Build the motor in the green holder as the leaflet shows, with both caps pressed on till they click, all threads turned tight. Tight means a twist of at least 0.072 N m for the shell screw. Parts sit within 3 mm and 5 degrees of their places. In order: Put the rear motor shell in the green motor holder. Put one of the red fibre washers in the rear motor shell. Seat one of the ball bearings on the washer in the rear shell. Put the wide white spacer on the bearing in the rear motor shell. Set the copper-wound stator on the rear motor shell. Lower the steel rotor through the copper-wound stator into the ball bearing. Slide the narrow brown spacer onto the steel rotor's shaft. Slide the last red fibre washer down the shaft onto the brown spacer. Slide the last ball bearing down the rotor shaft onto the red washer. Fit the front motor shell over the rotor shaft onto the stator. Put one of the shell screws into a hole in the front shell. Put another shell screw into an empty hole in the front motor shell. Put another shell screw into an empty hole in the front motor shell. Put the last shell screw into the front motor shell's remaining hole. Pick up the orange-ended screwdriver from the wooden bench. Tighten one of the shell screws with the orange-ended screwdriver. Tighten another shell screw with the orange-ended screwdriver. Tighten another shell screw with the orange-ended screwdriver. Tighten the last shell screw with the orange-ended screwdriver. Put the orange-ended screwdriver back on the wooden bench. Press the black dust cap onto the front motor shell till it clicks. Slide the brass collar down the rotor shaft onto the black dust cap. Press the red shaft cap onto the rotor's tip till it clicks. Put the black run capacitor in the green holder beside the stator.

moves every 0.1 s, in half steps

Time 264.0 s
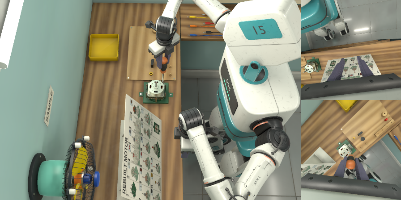C563 R516841466500600500571500570031e542789536 L535826363500600500498500400051e564779296

R497500495500386500500
R497498495500386500500
R498500496500386500500
R501500496500386500500
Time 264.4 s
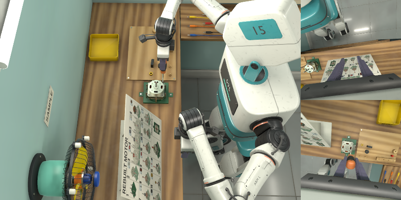C563 R516841465500600500493500600031e540790535 L535826363500600500498500400051e564779296

R501500496500386500500e495502496
R503500497500386500500
R503500497500386500500
R504500495500386500500
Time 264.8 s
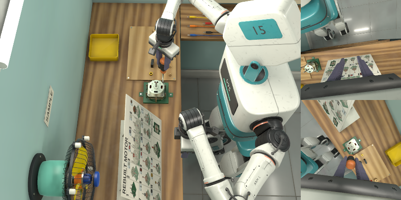C563 R517841465500600500420500560031e539791534 L535826363500600500498500400051e564779296

R503498497498386499500e498502499
R504500498498386499500
R506500500500386500500
R504500501500386500500
